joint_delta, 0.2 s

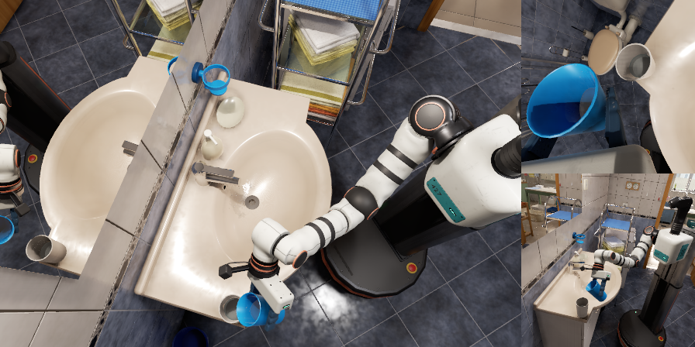R joints 48 -16 73 14 -87 -168, 628 -19 1024, 47 48 -74, 14 -87 -48, 67. Torso joints 816. Camera 621 2 1984, -17 -30 -94, -88 48 0

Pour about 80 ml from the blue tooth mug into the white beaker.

R495501497501508497490 T526
